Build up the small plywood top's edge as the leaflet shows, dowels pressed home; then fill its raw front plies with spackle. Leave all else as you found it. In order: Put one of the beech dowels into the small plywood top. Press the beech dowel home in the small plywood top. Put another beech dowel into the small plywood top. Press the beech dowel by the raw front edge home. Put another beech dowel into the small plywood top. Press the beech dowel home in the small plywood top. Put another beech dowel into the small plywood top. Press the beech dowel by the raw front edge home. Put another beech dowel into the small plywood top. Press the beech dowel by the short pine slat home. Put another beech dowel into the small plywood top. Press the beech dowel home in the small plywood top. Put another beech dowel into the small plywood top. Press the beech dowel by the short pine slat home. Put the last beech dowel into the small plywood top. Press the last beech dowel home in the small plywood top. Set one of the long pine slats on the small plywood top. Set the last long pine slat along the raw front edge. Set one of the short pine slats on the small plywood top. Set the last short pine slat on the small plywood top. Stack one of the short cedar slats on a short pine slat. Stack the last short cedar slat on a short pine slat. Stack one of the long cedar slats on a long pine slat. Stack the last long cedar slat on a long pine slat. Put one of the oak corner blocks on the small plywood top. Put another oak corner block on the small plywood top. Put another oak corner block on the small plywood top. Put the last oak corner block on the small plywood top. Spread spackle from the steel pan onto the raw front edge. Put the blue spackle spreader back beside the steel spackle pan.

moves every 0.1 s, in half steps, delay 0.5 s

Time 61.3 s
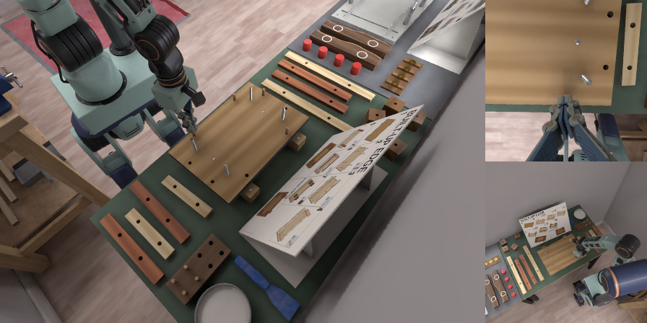C561 R454649365501600500458501409000e403511383

hold
hold
hold
hold
R500480496500502500500
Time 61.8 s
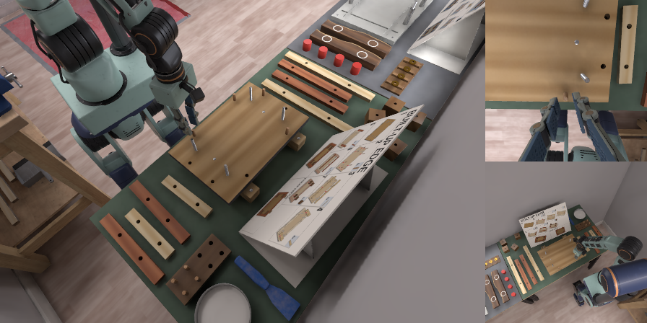C561 R454646365501600501458501409026e400510386

R500458488500506500500
R500450458500510500500
R504458425500514500500
R505478404500516500500
R504498397498514501500
R503510396498514501500
R504516397498516501500
